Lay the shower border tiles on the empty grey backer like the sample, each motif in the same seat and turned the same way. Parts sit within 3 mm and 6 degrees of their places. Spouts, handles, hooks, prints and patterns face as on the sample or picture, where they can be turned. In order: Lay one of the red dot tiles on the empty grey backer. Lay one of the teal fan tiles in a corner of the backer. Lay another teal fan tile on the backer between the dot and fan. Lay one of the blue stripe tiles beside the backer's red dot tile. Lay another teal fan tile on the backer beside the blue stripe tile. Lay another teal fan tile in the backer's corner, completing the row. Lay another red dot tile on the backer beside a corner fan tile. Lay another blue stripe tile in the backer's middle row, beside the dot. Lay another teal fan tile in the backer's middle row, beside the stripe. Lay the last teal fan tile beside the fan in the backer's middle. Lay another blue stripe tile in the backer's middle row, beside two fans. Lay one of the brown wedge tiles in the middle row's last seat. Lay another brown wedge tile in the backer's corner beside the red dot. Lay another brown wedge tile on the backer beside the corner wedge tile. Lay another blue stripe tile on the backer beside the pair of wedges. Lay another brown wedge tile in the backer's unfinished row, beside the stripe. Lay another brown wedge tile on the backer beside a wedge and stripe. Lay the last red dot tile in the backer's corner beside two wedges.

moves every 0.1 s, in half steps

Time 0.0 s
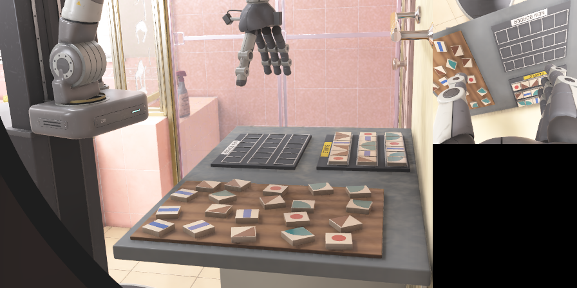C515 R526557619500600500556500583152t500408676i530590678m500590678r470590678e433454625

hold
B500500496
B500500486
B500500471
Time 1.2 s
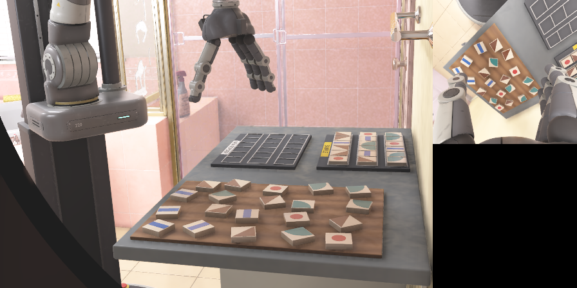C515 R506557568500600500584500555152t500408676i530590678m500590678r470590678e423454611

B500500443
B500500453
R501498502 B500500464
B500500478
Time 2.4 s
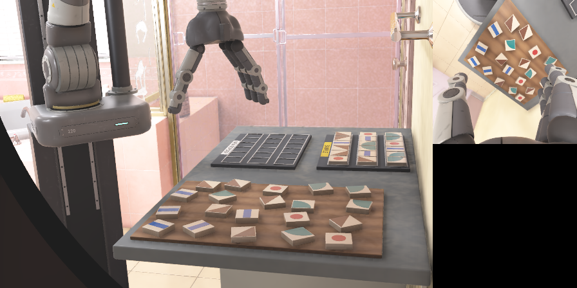C515 R499557539500600500591500541152t500408676i530590678m500590678r470590678e424454593

B506500539
R504502500 B510500551
B511501554
B509500548
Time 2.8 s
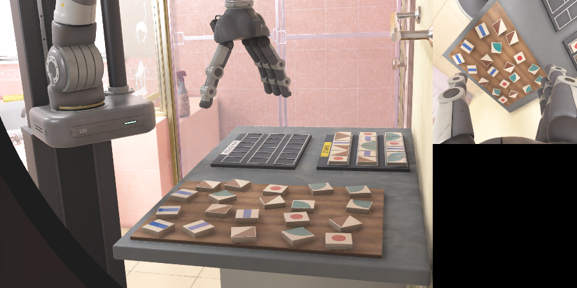C515 R514557552500600500584500555152t500408676i530590678m500590678r470590678e430454594

B506500532
hold
R498500496
hold
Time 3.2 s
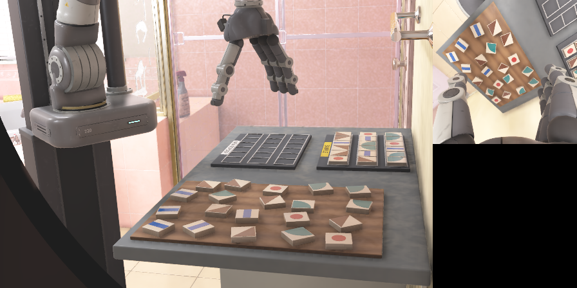C515 R517557556500600500582500558152t500408676i530590678m500590678r470590678e433454594

hold
hold
Ri500501500r500501500
Ri500507497r500507497
Ri500517491r500517491
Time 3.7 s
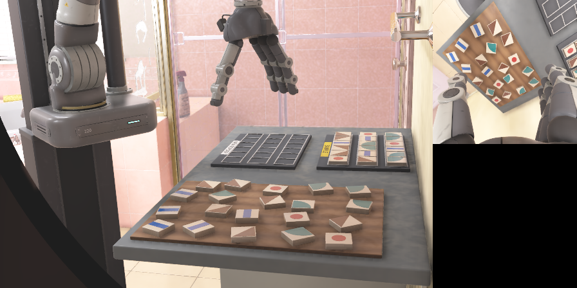C515 R517557555500600500582500558152t500408676i530592678m500590678r470592678e433454594

Ri500524487r500524487
Ri500522487r500522487
Ri500517488r500517488
hold
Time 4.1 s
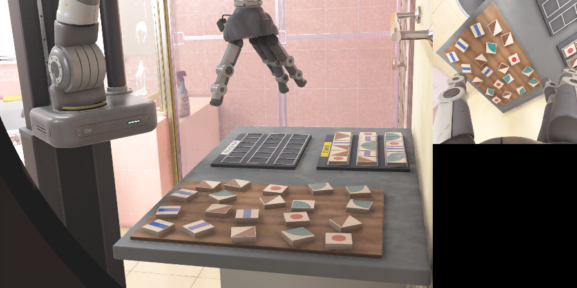C515 R517557555500600500582500558152t500407676i530618663m500590678r470618663e433454594

Ri500505495r500505495
Ri500505496r500505496
R501502497t500505500m500495500
R505508488500496500500t500512500m500488500
R511516477500490500500
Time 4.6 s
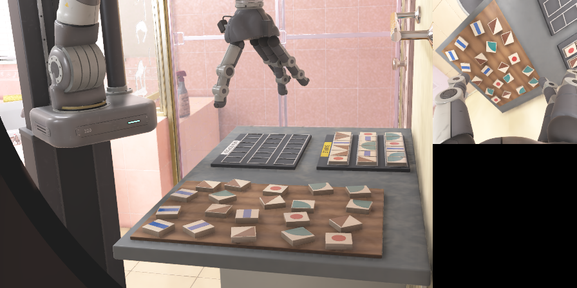C515 R518558554500600500581500559149t500412677i530622660m500584679r470622660e434455593

R519528462500484500500t500510499i500503497m500490499
R527540447500480500500t500508499m500489499
R534548432502476499500t500507500m500489500
R536554424502476499500t500507500m500488500
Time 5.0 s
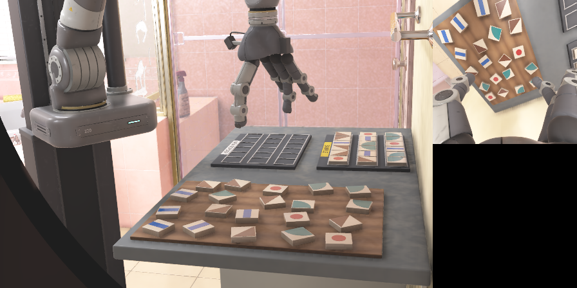C515 R525568541500600501570499572121t500425676i530622660m500569678r470622659e442460583

R536554424499478498500t500507500m500487500
R537554426499478498500t500507500m500488500
R539554425499476498500t500508500m500488500
R538556423499476498500t500508499m500488500
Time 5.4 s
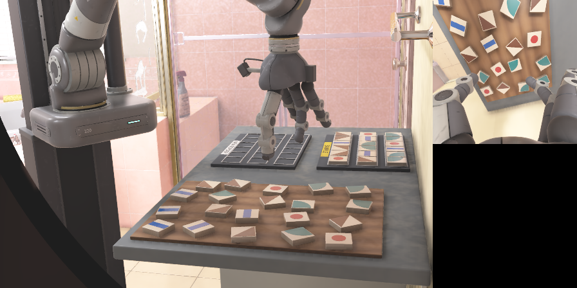C515 R532578527499600502558499582101t500431676i530621660m500556678r470622659e452471569

R538554423499476498500t500509500m500488500
R538554423499476498500t500509500m500488500
R538554423499478498500t500510500m500488500
R538554423499478498500t500510500m500495500
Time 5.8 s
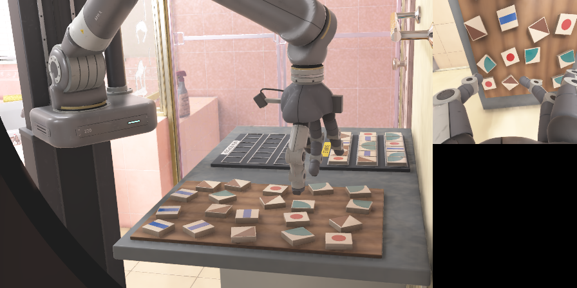C515 R541592508499600502540498592074t500442676i530621660m500540678r470622659e462488557

R539554425498476496500t500510500m500495500
R538554428498476496500t500510500
R534552434499476498500t500512500
R529546446499478498500t500512500
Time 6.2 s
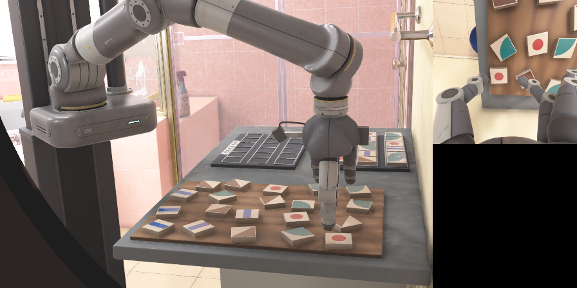C515 R549604493500600503523497597060t500454676i530621660m500537678r470622659e471509548

R518534464499484498500t500503499i500503497m500494499
R509522482499490498500t500509498i500499500m500483496r500499501
R504510494t500503500i500503497m500497500r500502498
R502504499t500510499i500502498m500492499r500499500
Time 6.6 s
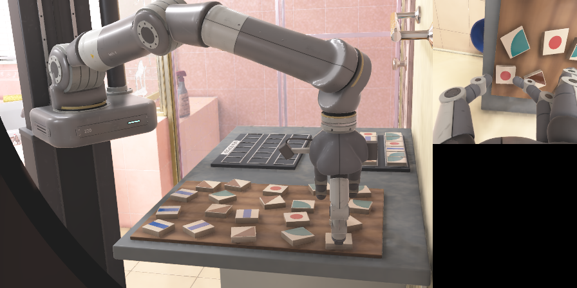C515 R551608489500600503516497599043t500461675i530618662m500528677r470622660e474520546

Rt500500501i500507494m500510502r500503497
Rr500505496
Ri500505496r500505496
Ri500503497r500504496
